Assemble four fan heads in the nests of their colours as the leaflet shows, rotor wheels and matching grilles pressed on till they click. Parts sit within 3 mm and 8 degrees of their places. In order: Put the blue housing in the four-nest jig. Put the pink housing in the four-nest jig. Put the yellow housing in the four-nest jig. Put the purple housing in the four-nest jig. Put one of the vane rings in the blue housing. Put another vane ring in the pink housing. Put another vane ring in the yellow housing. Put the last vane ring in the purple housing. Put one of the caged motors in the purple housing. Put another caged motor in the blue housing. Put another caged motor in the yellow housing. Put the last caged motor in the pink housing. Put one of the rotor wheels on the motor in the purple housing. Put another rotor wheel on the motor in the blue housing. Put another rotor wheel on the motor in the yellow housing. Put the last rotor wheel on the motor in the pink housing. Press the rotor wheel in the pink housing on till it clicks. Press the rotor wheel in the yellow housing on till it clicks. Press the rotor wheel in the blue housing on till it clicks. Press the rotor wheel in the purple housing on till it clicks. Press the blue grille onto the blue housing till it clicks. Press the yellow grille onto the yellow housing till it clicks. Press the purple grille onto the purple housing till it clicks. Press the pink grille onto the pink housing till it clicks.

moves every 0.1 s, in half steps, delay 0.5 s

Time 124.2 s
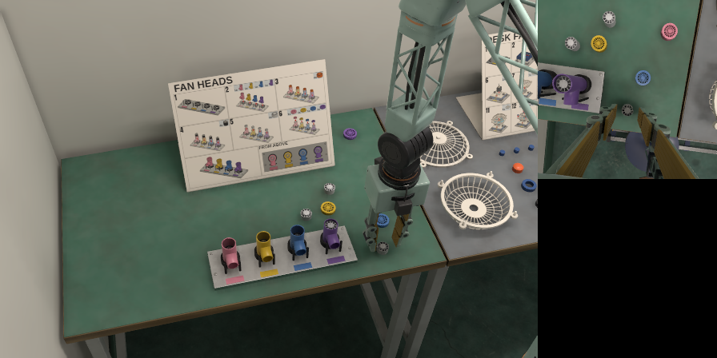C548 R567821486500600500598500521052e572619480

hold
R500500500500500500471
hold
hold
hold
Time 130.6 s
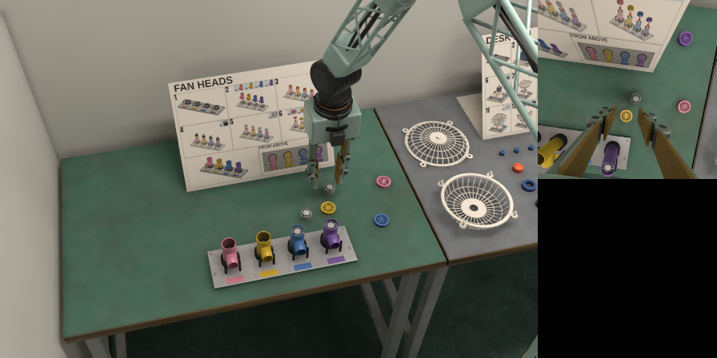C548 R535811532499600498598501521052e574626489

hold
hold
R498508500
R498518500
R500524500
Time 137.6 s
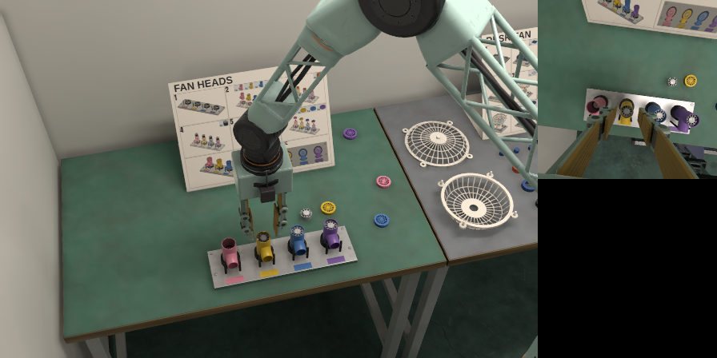C548 R495803485500600500598500518052e550618453

R554544560502534498500
R537548541502522498500
R519548519
R508540509
R502526502
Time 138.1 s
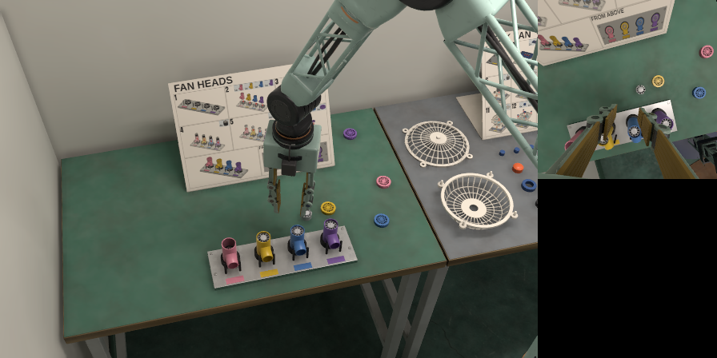C548 R513805505499600499597500474052e560620469

R500514500
hold
hold
R500500500
hold
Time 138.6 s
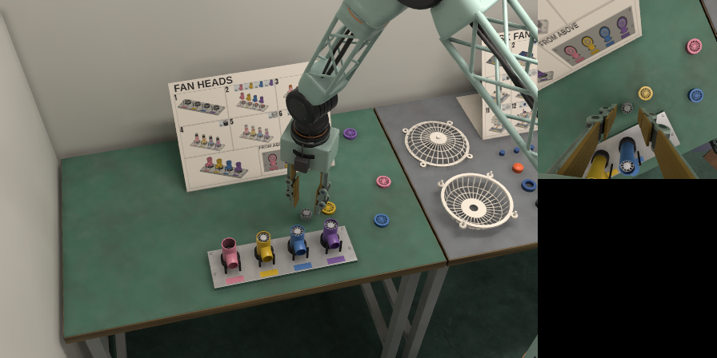C548 R520817513500600499592499462052e559628477

R500506500
R498512500
R498520500
R500524500
R500522500
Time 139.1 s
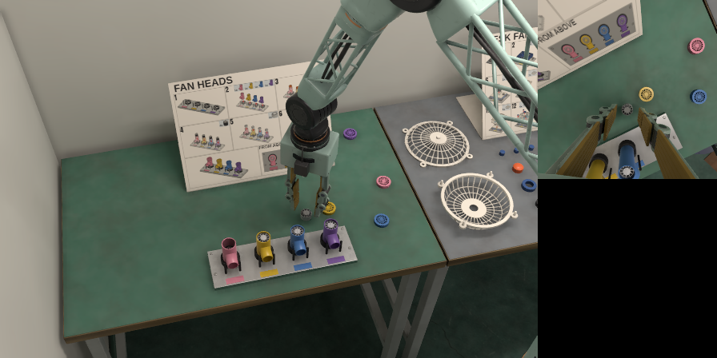C548 R520818513500600500592500462052e559628477

R498514502502500502500
R498506500
R500502500
R502502500
hold
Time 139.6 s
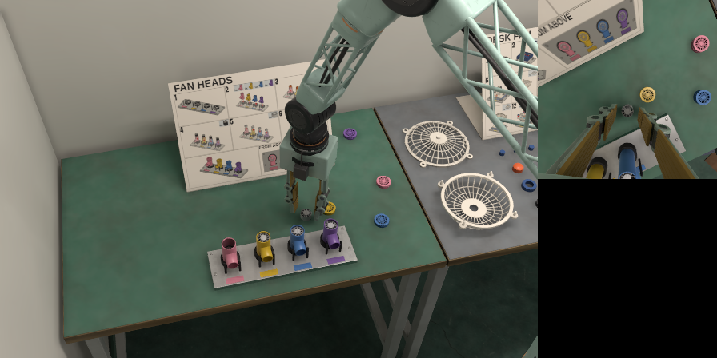C548 R520823513501600499592499462052e557632479

hold
hold
R500500500500500500471
hold
hold
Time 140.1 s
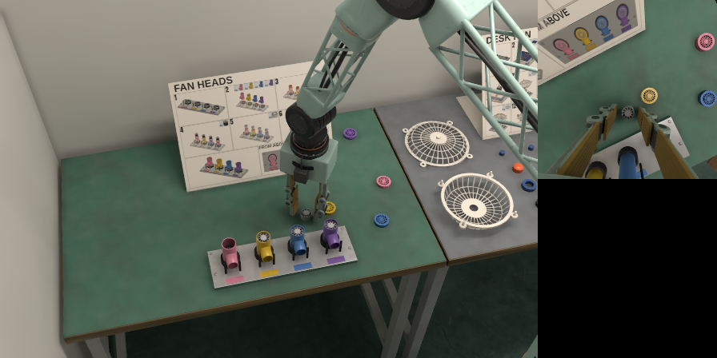C548 R520824513500600500592500462052e557633479

hold
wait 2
R500498500
R500486500500500500494
R498470498
R486444488500496500500
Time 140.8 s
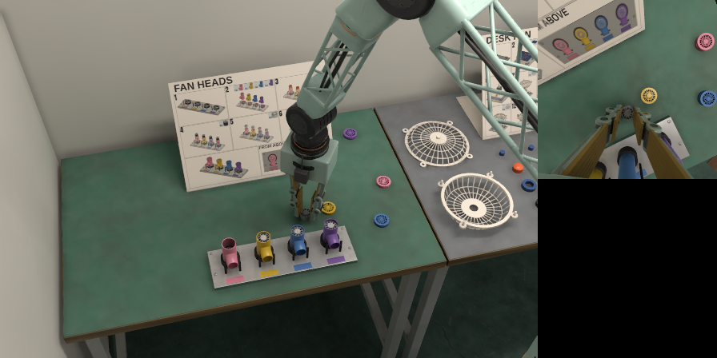C548 R520824513500600500592500462028e557633479

R470428477498490498500
R443426459500480498500
R420436444498470498500
R406450432500464498500
R401460429498462498500
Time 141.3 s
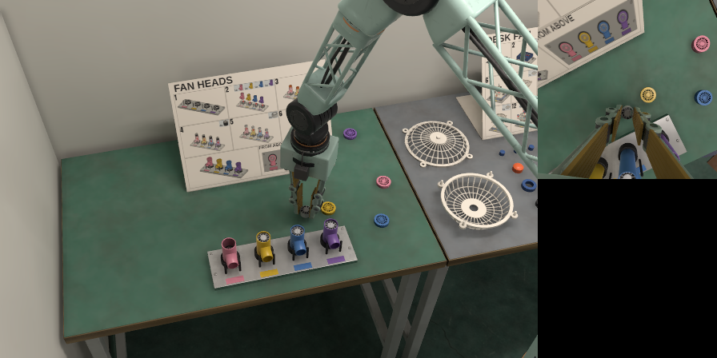C548 R519818512499600501593501463028e559627476

R399468425498462500500
R401474427498462502500
R410484434498466502500
R420492442496470503500
R435502452496478503500
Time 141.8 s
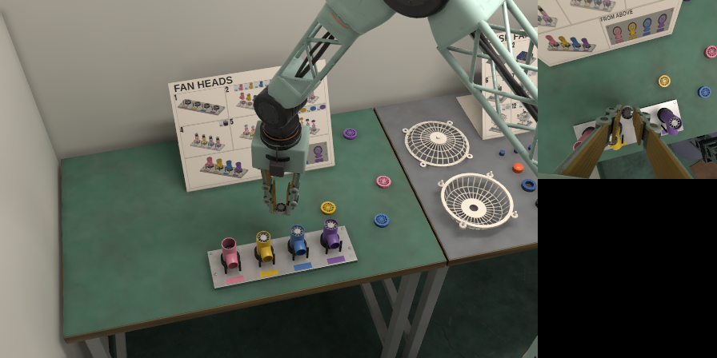C548 R498801497501600501599499490028e552619459

R451512463499486504500
R472518480499494504500
R489518494
R498510500
hold
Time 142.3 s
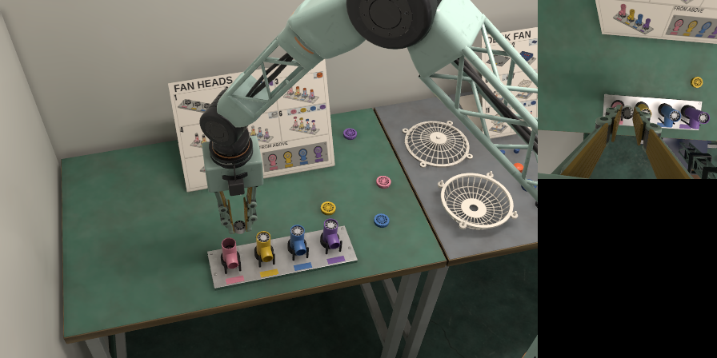C548 R476797480502600501598498519028e542622445

R500500500
hold
R500502500
R500504500
R500508500
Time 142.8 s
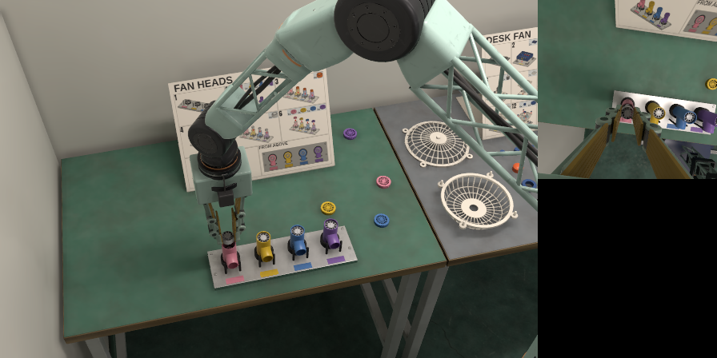C548 R472800478500600500598500522028e539625444

R500510500
R500510502
R500510500
R500510500
R500510500
R500510500
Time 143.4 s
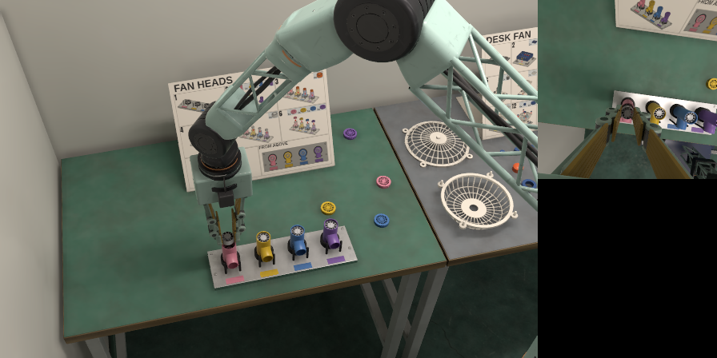C548 R472801478500600500598500522028e539626445

R500510500
R500510500
hold
hold
hold
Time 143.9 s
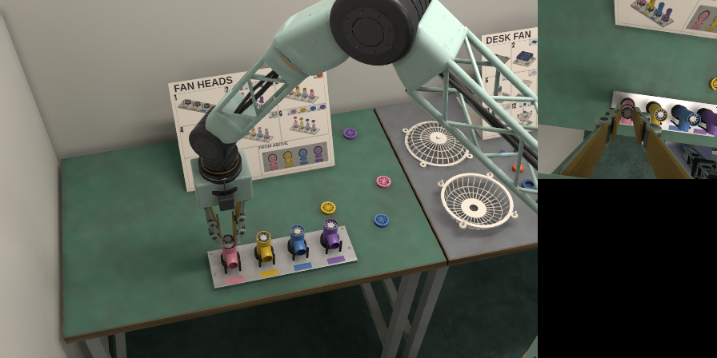C548 R472804478500600500598500522028e537627445

hold
R500500500500500500511
hold
hold
hold
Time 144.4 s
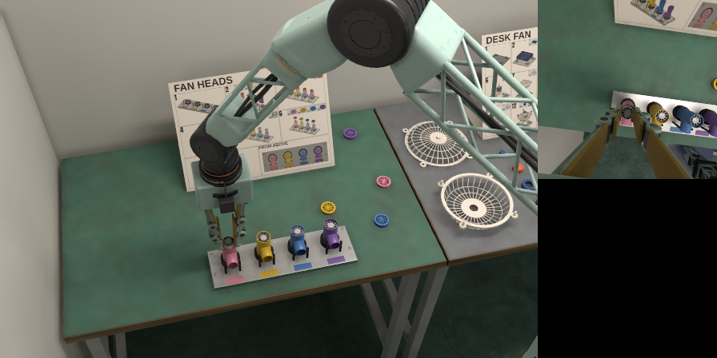C548 R472806478500600500598500522028e537628446

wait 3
R500494500
R500486500
R500484500
R500488500
hold
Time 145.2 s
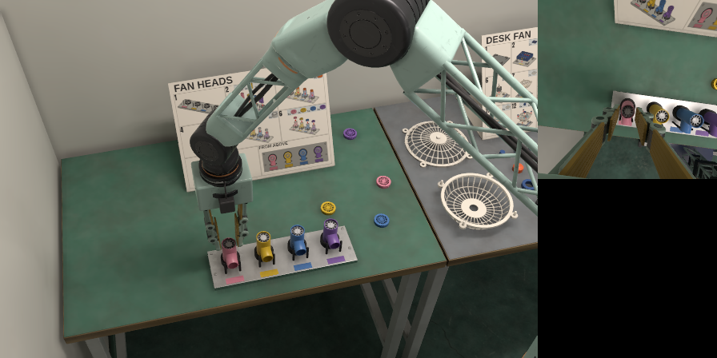C548 R472806478500600500598500522039e537628446

hold
hold
R500494500496500499461
R500488500491500497500
R500490502481500495500
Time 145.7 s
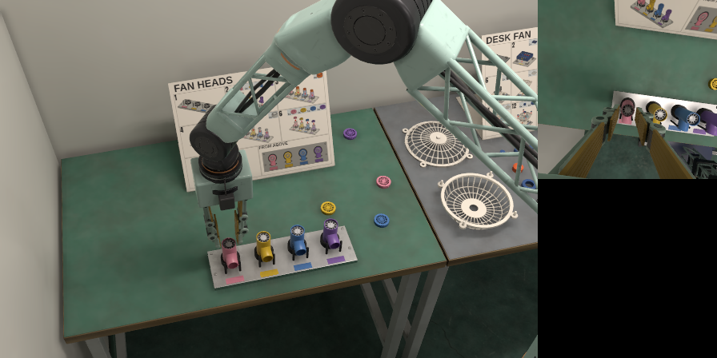C548 R472803478500600500598500522039e538626445

R500496500468500493500
R500502500456500491500
R500504498448500490500
R498508498450500492500
R500510500458500493500
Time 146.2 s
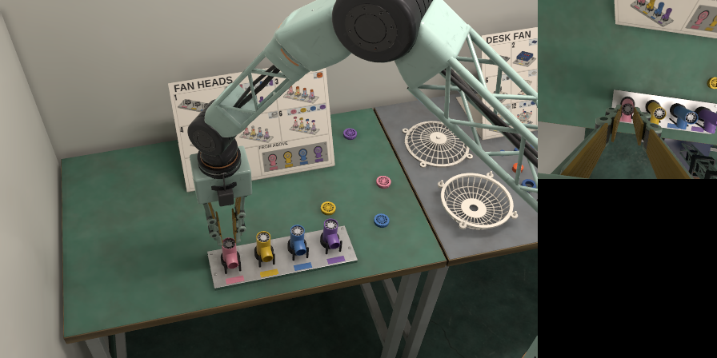C548 R472801478502600494598499521015e539627448

R502512500473500496500
R500516500486500500500
R500520498494502501500
R500520498
R500522500
